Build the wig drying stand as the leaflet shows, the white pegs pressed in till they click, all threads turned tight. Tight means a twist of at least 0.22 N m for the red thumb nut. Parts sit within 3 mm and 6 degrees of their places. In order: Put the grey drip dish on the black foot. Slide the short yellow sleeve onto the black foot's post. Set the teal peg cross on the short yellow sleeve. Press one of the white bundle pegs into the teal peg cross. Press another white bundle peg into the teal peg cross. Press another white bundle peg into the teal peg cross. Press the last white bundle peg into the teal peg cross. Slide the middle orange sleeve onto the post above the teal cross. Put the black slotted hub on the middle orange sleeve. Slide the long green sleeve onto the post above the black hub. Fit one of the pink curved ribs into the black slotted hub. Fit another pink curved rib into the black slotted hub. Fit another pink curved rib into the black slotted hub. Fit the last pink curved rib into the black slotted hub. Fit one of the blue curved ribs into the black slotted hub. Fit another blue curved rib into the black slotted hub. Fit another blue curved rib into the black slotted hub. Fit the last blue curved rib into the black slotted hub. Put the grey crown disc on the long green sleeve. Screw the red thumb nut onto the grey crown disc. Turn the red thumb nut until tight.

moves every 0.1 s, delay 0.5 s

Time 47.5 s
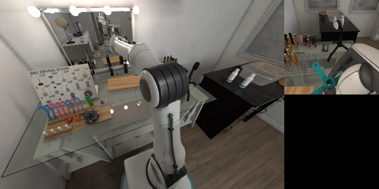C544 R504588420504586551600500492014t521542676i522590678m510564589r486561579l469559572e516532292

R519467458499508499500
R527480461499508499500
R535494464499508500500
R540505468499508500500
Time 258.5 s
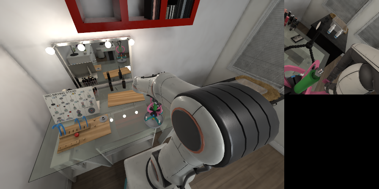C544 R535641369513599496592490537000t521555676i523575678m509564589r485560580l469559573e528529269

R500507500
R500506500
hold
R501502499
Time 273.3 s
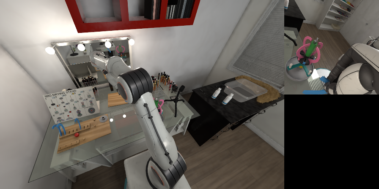C544 R474623381509600498576492436000t522556676i524576678m509564589r485561579l469560572e499547315

R538508503499538502500
R535510500500530501500
R531511498501521500500
R525513496501512500500
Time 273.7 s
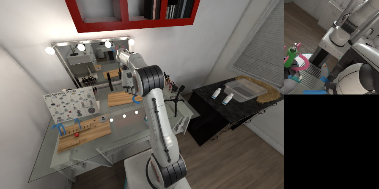C544 R491627383504600493519492402000t522556676i524576678m509564589r485561579l469560572e512548323

R519512495501505501500
R514510495
R509507496
R506503498
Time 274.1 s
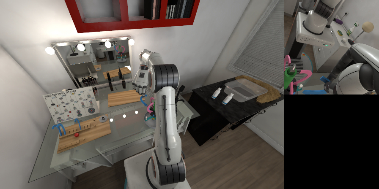C544 R506631384498599490467490406000t522556676i524576678m509564589r485561579l469560572e523546323

hold
hold
R500500498
R500500498500500499500
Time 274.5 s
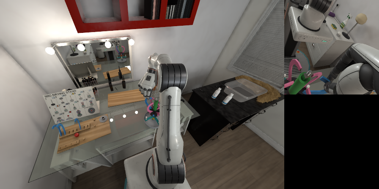C544 R514636383497600491460490409000t522556676i524576678m509564589r485561579l469560572e526546322

hold
hold
hold
hold
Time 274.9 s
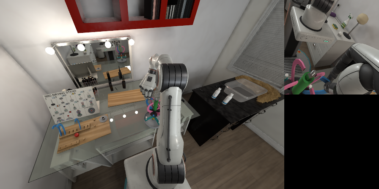C544 R515637383497600491460491409000t522556676i524576678m509564589r485561579l469560572e527546322

R500499498
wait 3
R503501500500500501500
R505503502
R504504501
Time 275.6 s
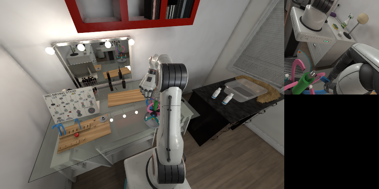C544 R515637383498600491460491409000t522556676i524576678m509564589r485561579l469560572e527545321

hold
R500501499
R499501499501500500500
R499503498
R499503497
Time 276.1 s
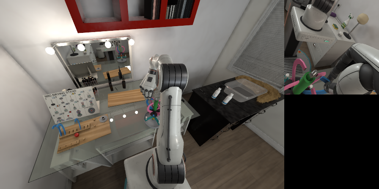C544 R516638383497600491460490409000t522556676i524576678m509564589r485561579l469560572e527546322

R500504498
R501505499
hold
R500500499
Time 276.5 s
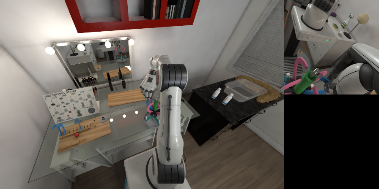C544 R516639383497600491460491409000t522556676i524576678m509564589r485561579l469560572e527546322

R500499499
hold
hold
R500502499
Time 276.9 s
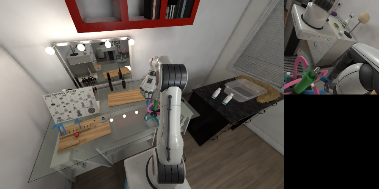C544 R516642383497600491460491409000t522556676i524576678m509564589r485561579l469560572e527546323

R500505499500499500500
R500506498
R500505498
R501503499
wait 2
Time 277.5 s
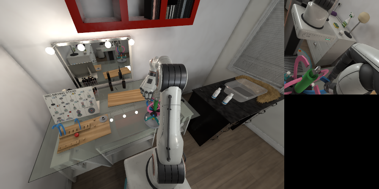C544 R516642383497600491460491409000t522556676i524576678m509564589r485561579l469560572e527547323

hold
Rt503514495i503485494
Rt500499500i500499500
Ri500501500
